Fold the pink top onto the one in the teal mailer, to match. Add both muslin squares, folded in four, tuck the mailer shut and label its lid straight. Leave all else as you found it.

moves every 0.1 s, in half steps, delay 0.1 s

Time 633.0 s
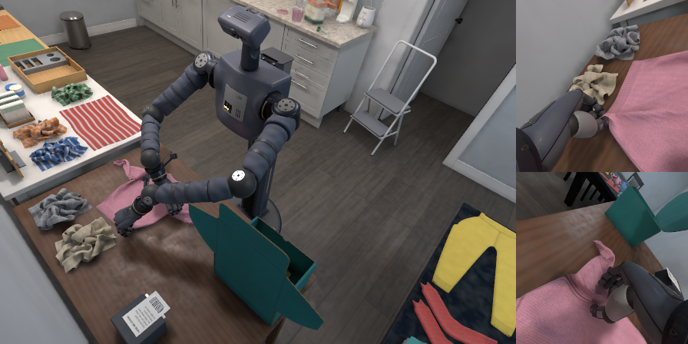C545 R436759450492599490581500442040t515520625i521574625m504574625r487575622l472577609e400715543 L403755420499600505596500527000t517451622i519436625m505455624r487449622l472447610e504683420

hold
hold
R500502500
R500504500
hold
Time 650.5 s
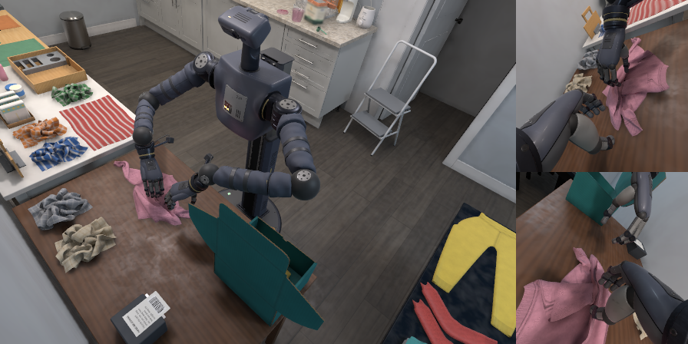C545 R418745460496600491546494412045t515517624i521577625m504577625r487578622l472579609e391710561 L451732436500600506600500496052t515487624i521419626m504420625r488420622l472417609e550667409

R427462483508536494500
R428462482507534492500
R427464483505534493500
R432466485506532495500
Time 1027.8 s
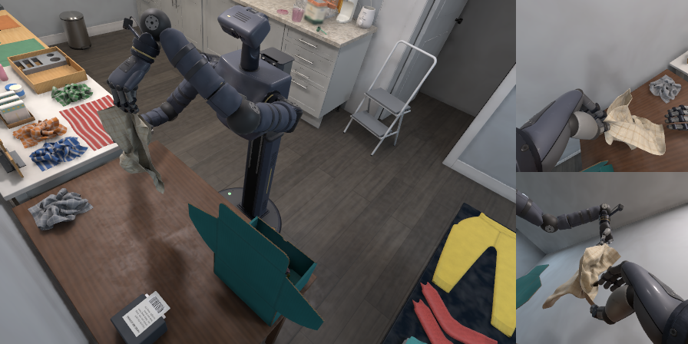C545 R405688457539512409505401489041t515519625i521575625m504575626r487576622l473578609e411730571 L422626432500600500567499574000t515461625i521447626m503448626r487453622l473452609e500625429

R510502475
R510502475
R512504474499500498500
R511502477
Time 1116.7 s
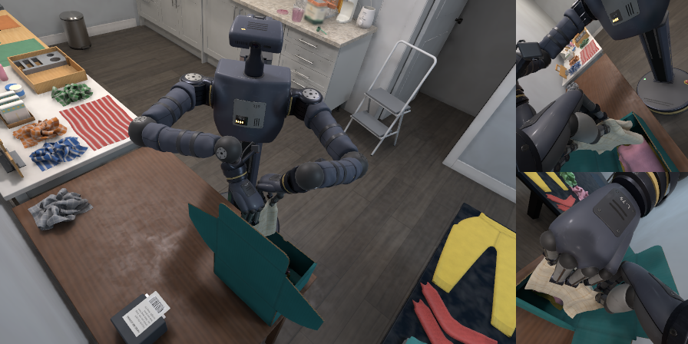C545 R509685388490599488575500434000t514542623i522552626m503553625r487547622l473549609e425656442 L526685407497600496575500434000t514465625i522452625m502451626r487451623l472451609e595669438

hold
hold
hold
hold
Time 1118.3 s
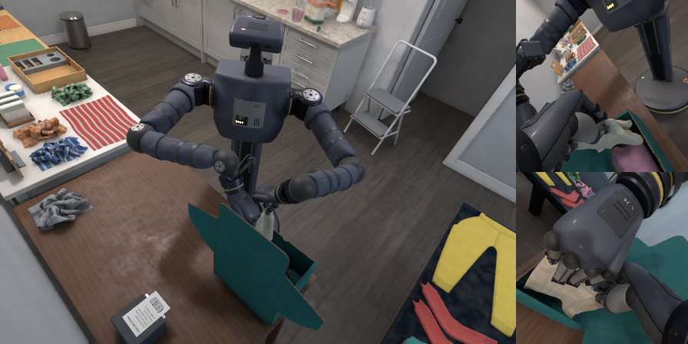C545 R507701389490599488575500434000t514542623i522552626m503553625r487547622l473549609e421665444 L524701409498600497575499434000t514465625i522452625m502451626r487451623l472451609e596678439

R486546512502500499500 L489544510
R488546511e484520508 L491546509502498499500
R488544508e486516507 L493544508
R499532498502500499500 L504532498502500499500
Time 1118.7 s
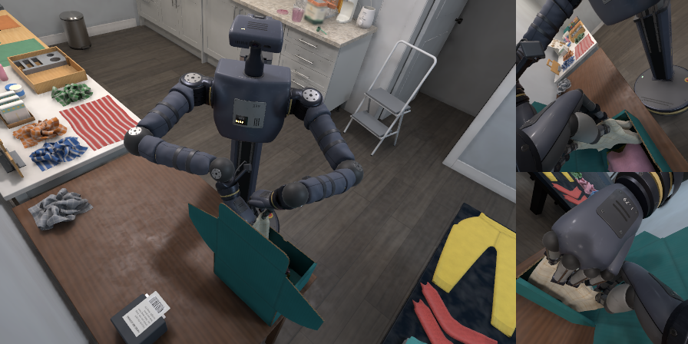C545 R505709391490599489575500434000t514542623i522552626m503553625r487547622l473549609e419669445 L522709411499600498576500434000t514465625i522452625m502451626r487451623l472451609e596681440

R512520487 L515520486
R519514479 L521514480
R520514478 L523516479501500497500
R521514480 L521514480
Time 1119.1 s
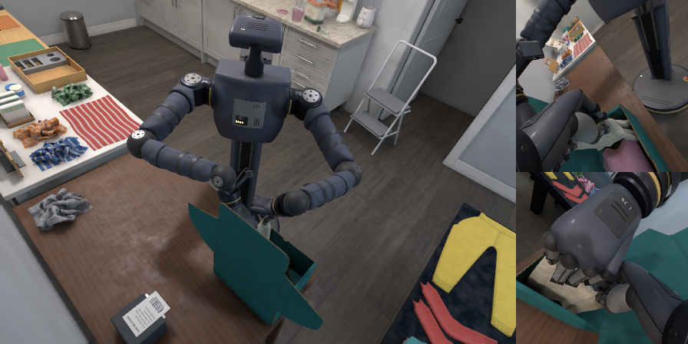C545 R508714388491599490575500434000t514542623i522552626m503553625r487547622l473549609e422672444 L525714407499600499575500434000t513465625i522452625m502451626r487451623l472451609e596684441

R517514480502500499500 L521512480
R517514480 L521514480e505496502
R519514479 L523516479e505494502
R520518481499500498500 L523518479501498497500
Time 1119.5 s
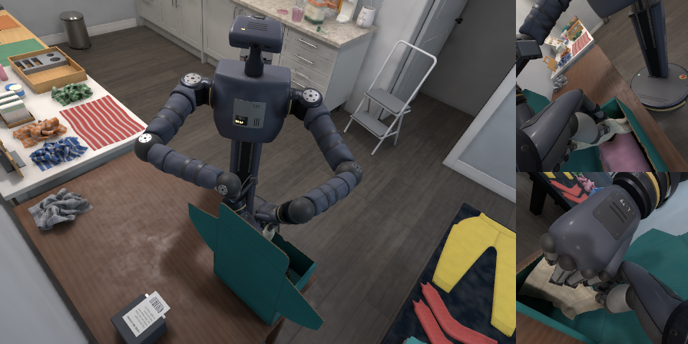C545 R513717383491599491575500434000t514542623i522552626m503553625r487547622l473549609e428673442 L530717403500600499575499434000t513465625i522452625m502451626r487451623l472451609e597683441

R518520482 L521520483
R515522481502500499500 L519522484502500499500
R516522483 L520522481502500499500
R518522482 L521522480501500497500
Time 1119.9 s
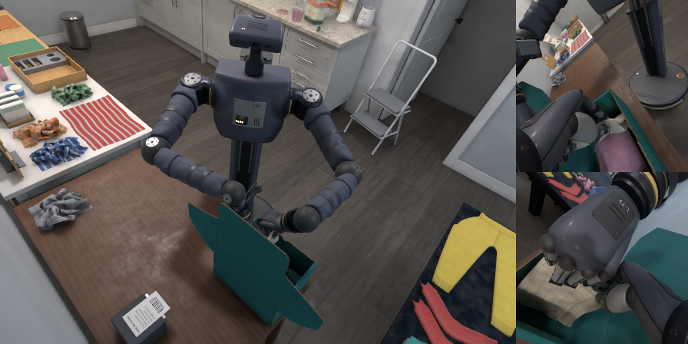C545 R517721380492599492575501434000t514542623i522552626m503553625r487547622l473549609e433675441 L534721399501600500575500434000t513465625i522452625m502451626r487451623l472451609e596684441

R518520482499498498500 L520522481501500497500
R518520482501498497500 L521520483
R518520482 L521520483501500497500
R518522482 L520522481
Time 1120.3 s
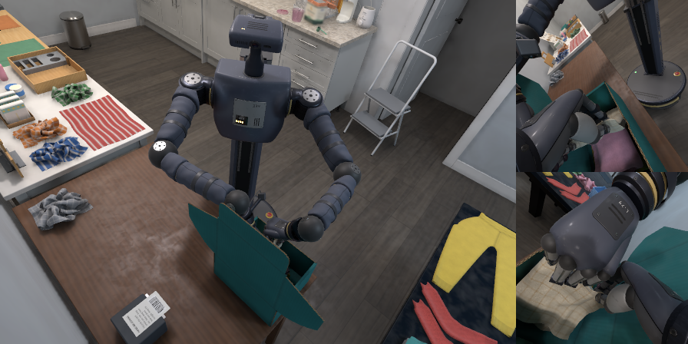C545 R521726376493600493576500435000t514542623i522552626m503553625r487547622l473549609e440678440 L538725396502600501575499434000t513465625i522452625m502451626r487452623l472451609e595684441

R516522483502500499500 L520522481501500497500
R514522484 L519524484
R514522484 L517524485502498499500
R515524486499500498500 L516526487
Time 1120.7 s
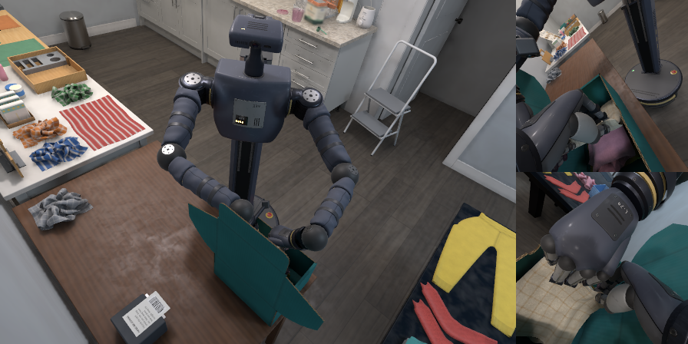C545 R524730372494600494576501435000t514542623i522552626m503553625r487547622l473549609e446680440 L541730392502600502575500434000t513465625i522452625m502451626r487452623l472451609e593685440

R515524486 L516526487501500497500
R513524487 L517526485
R513524487 L517524485
R512524485502500499500 L516524487
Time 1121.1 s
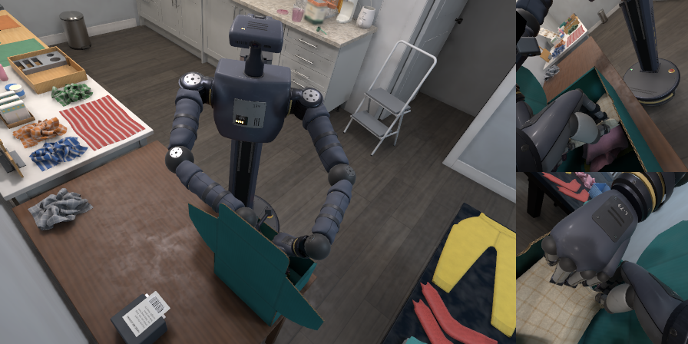C545 R528736369494600494576500435000t514542623i522552626m503553625r487547622l473549609e452682440 L545735389503600503575499434000t513465625i522452625m502451626r487452623l472451609e590686439

R513522487 L516524487502500499500
R509514491 L512516492
hold
hold
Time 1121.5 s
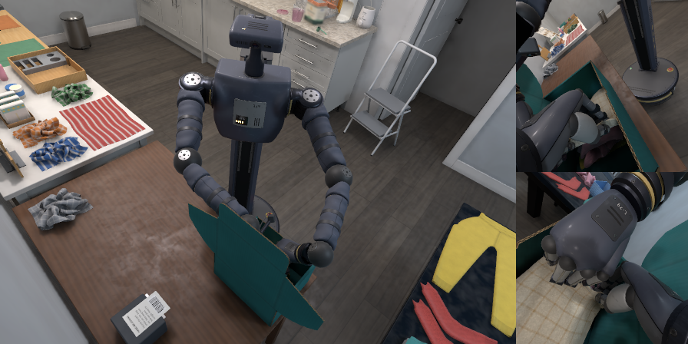C545 R530739367495600495576500435000t514542623i522552626m503553625r487547622l473549609e457684441 L547739387503600504575500434000t513465625i522452625m502451626r487452623l472451609e588686439

hold
R501502497495500494500 L504504498495500494500
R505504493490502489500 L507508496492500488500
R505506493489502488500 L509510495489500488500
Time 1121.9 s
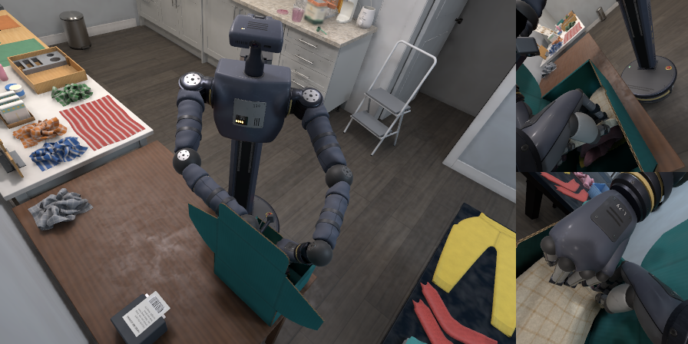C545 R530739367498600492575497434000t514542623i522552626m503553625r487547622l473549609e456684441 L547739387506600501575496434000t513465625i522452625m502451626r487452623l472451609e588686439

R504506494489500488500 L508508494489498488500
L505504497494498492500
R499500498498500496500
R500500500499500498500 L503502501
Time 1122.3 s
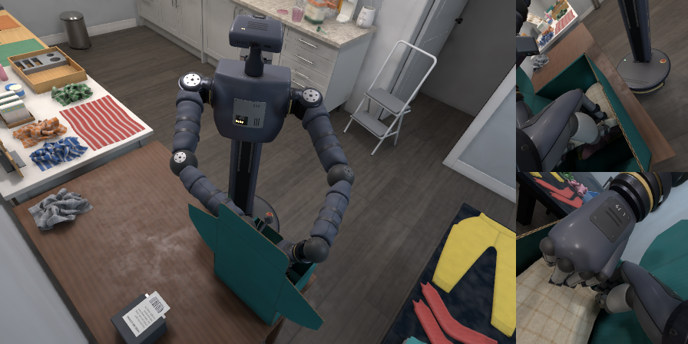C545 R531740366504599487575488435000t514542623i522552626m503553625r487547622l473549609e453687442 L548740385513599495575487435000t513465625i522451625m502451626r487452623l472451609e590686439

hold
Rt507537479 Lt507457477
Rt505526487i497485493m501496497r500505501l498506501 Lt505468486i498513493m503506496r500496500l499495501
R499498498t502502497i498503498m501508499r499517502l498513501 L503500501t503492496i499494499m502491499r500489500l499486502
Rt502484501i499515500m500514500r500518500l499520501 L503500501499500498500t502510500i500482501m501484500r500482500l500480501
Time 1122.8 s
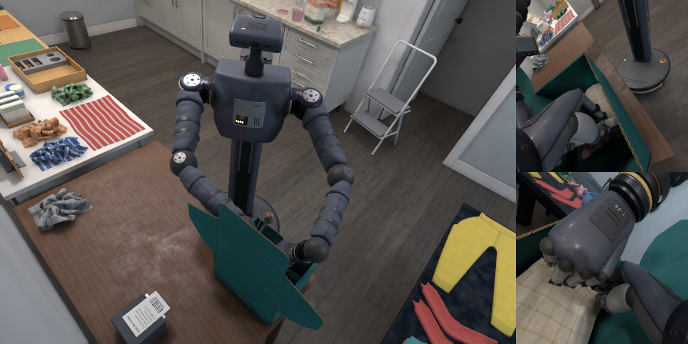C545 R532740366505599486575487435000t513542623i521554626m504554625r487550622l472552610e453688442 L549740385513599495575487435000t513464624i519450625m503449626r487450623l471448609e590686439

R500498500499500498500t503479502i501519500m500515501l501517499 L504500500t502514500i503482501m501486499r500482499l501485500
R503498501t501480502i501515499m500511501r501508498 L502500499t501516501i502483500m501486500r501489499l501493499
Rt500492500i500505499m500504500r500506499l501505499 Lt500507500i501493499m501493500r501494499l501495499
L499500498i500499499
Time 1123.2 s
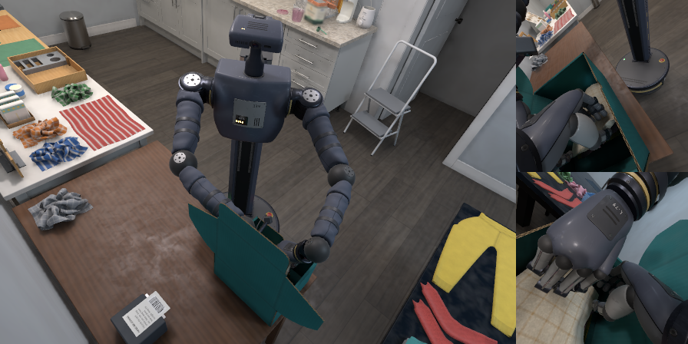C545 R532740365506599486574487435033t515523624i521571625m504570625r487567622l472571609e453688442 L549740385513599495575487435031t515476624i522430626m504431625r487431622l472431610e590686439

Rt500501500r500502500 L502500499499500498500t500499500r500499500
R502500499 L502500499
R502498499497500499500 L502498499
R502488499 L500490500499500498500
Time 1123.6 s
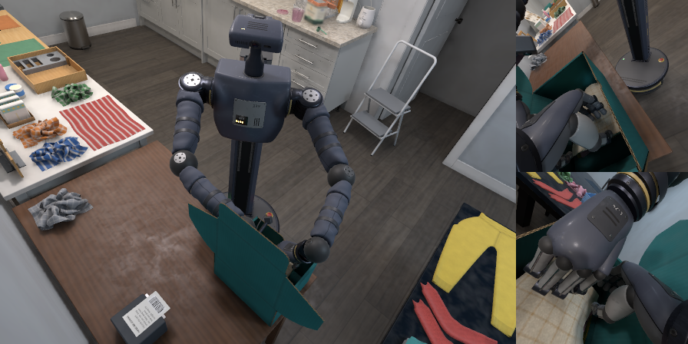C545 R532740365506599486574486435032t515523624i521570625m504570625r487570621l472572609e453688442 L550741385514599495575486435031t515476624i521430625m504430625r488429621l472428609e590686439

R500480500499500498500e489486496 L500480500
R500474500498500496500 L500474500497500499500
R500474500 L502472499496500497500e510482497
R500474500496500497500 L502474499
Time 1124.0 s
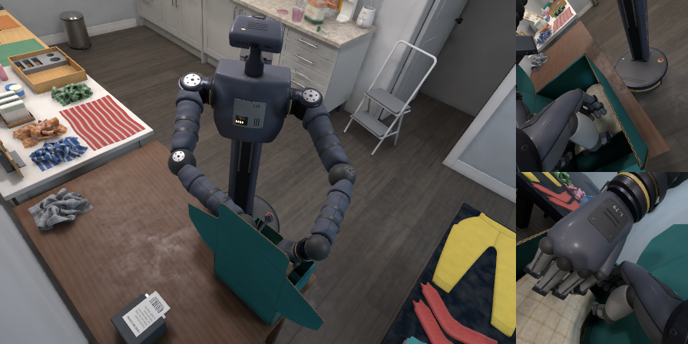C545 R532736365507598484574484435032t516523624i521570625m504570625r487570621l472572609e451685441 L550736385515599493574484435031t515476624i521430625m504430625r488429621l472428609e592683439

R501472502 L500472500499500498500
R497462504501500502500 L496460504501500502500
R494448505504500507500 L493448508504500507500
R490442507505500509500 L494444510505500509500
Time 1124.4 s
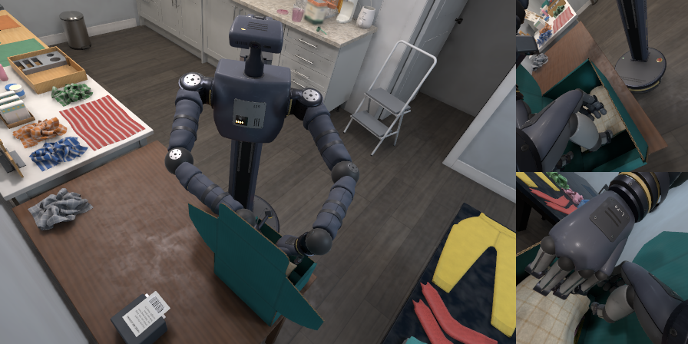C545 R532729365507598484574484435032t516523624i521570625m504570625r487570621l472572609e450681440 L549729385515599493575484435031t515476624i521430625m504430625r488429621l472428609e593680439

R491442509505500509500 L494442510505502509500
R491442509505500509500 L493442508503500510500
R493446508503500510500 L493446508504500507500
R496466504 L496466506503500505500
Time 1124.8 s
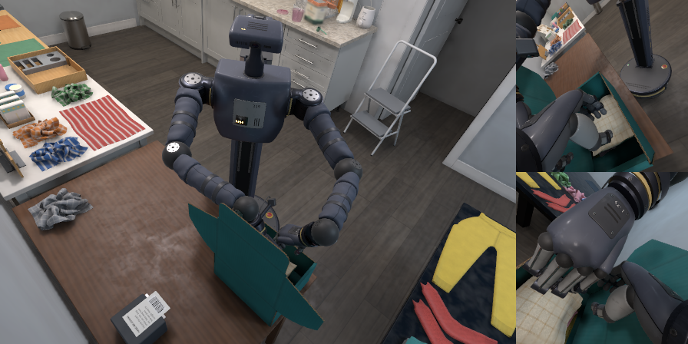C545 R530716367500599487575491435032t516523624i521570625m504570625r487570621l472572609e449673439 L548716387508600496575491435031t515476624i521430625m504430625r488429621l472428609e594677438

R499488503
hold
hold
hold
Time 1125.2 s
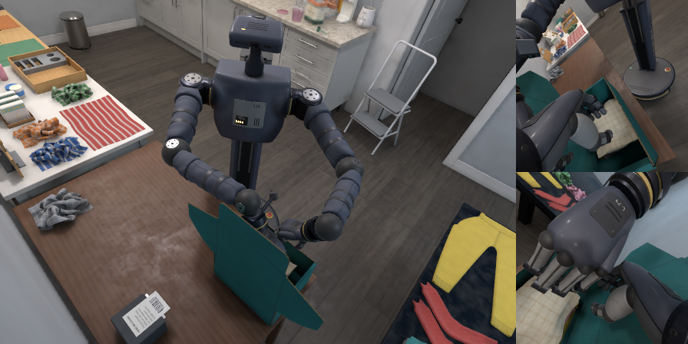C545 R529713368498599487575493435032t516523624i521570625m504570625r487570621l472572609e449673439 L547713388506600497575493435031t515476624i521430625m504430625r488429621l472428609e594676438

hold
R489480519502504499500t499493500i500507500m500507500r500508500l500508500e475484499 L503478510501490502500t500505500i500495500m500495500r500495500l500495500e520490508
R478462536502506499500 L507456519502478504500
R471452544501506497500t500494500 L510444524503472505500
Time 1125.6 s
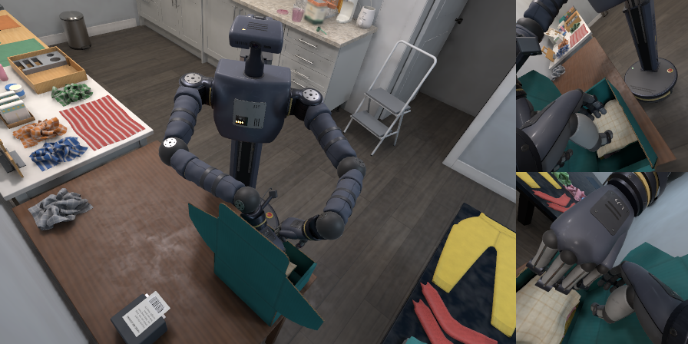C545 R527709371498599488574493433042t515519624i521576625m504575625r487576621l472578609e444670439 L548709389506600498580494441038t515479624i521427625m504426625r488426621l472424609e598675440

R472452546501506497500 L510444524505472506500
R471454544502506499500m500501500 L508448521504472504500l500499500
R472456541502506499500 L510448520503472505500
R472454541504508498500 L510448520503474505500
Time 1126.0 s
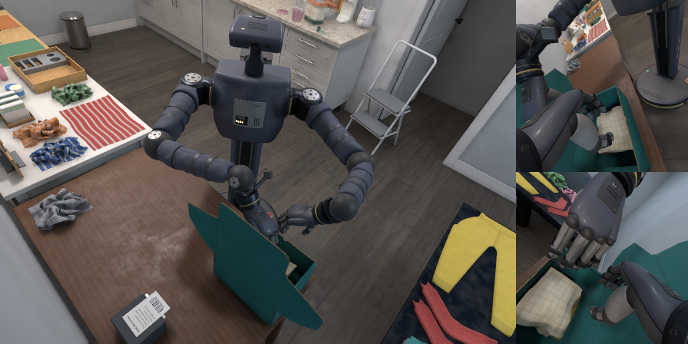C545 R521699381500599488570492429046t515516624i521577625m504578625r487578621l472580609e433666440 L550697394502600501591499459041t515481624i521425625m504425625r488424621l472422609e607673444

R471456544504508498500 L509450522505474506500
R463468543502506499500e453482513 L500462527505470506500
R454482541502506499500e446490516 L496476531504468507500
R448488540501508497500e443496520 L491482531504468507500
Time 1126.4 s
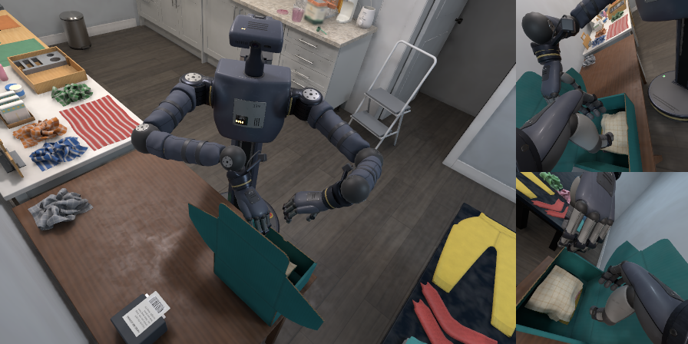C545 R514693389500599489567492426046t515516624i521577625m504578625r487578621l472580609e426663442 L551690399497600504597504477041t515481624i521425625m504425625r488424621l472422609e612672448

R449488541503508496500e446498521 L491484531505468506500
R449488541504508498500e451492523 L492484533505468506500
R451488540502508499500 L494484532503470505500e539492537
R451488540502506499500 L494484532503470505500e537492537
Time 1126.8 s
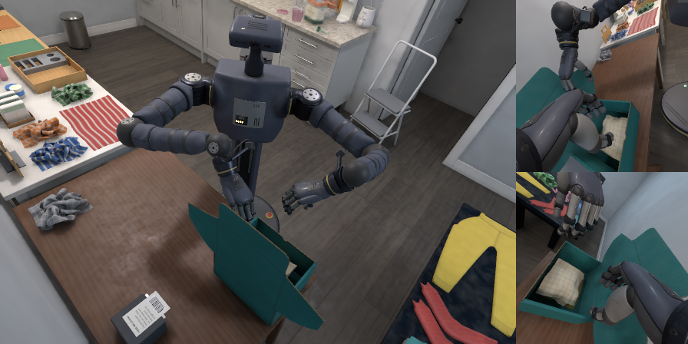C545 R503690398502599490562491422046t515516624i521577625m504578625r487578621l472580609e414662447 L549686406491599506600508501041t515481624i521425625m504425625r488424621l472422609e620673455

R449488541504506498500 L494482532504468507500
R449490541504508498500 L491482531505468506500
R449490541502508499500 L491482531505468506500
R451488540501508497500 L494484532504468507500
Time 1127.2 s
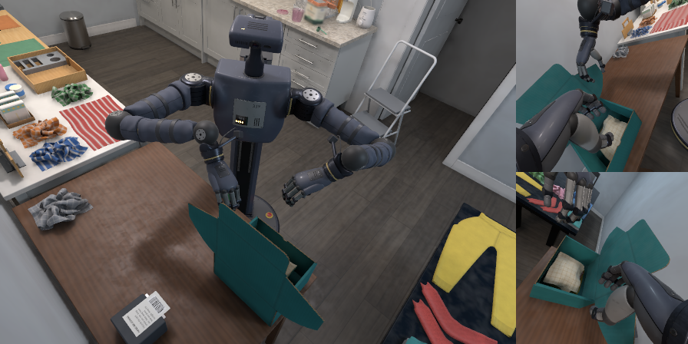C545 R491687408503600491556491418046t515516624i521577625m504578625r487578621l472580609e400661455 L547682414485599506595513528041t515481624i521425625m504425625r488424621l472422609e629671465

R449488541502508499500 L494484532504468507500
R449488541502508499500 L492482533505468506500
R451488540504508498500 L492482533505468506500
R451490540504508498500 L491482531504468507500
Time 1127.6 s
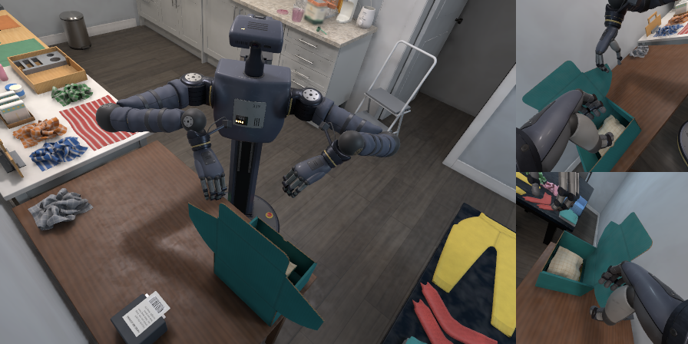C545 R480685417504600492551491414046t515516624i521577625m504578625r487578621l472580609e391661464 L545678421479598504585516550041t515481624i521425625m504425625r488424621l472422609e634668472

R454490537501506497500 L493484530503472505500
R470492524 L496490520504482503500
hold
R502500499503500501500
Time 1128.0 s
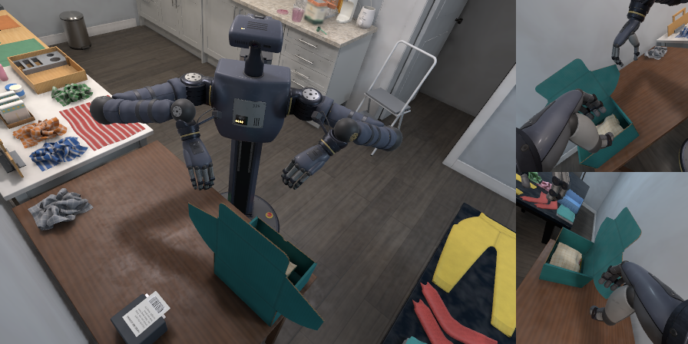C545 R473683423505600492549490413046t515516624i521577625m504578625r487578621l472580609e385661471 L544675425476597503576517562041t515481624i521425625m504425625r488424621l472422609e636667476

R503502496
hold
hold
hold
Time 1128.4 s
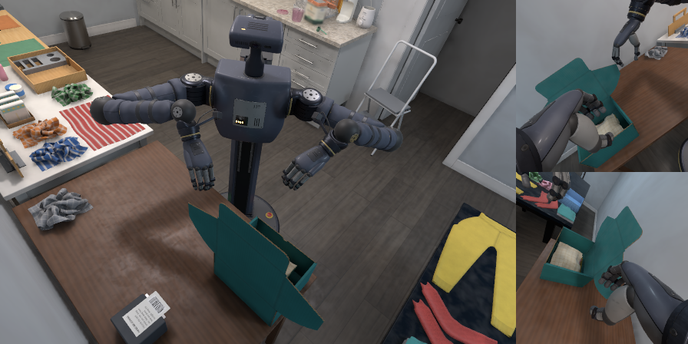C545 R474683422505600493548492413046t515516624i521577625m504578625r487578621l472580609e385661470 L544676425476597503577517562041t515481624i521425625m504425625r488424621l472422609e636667475

L498498501
hold
hold
hold
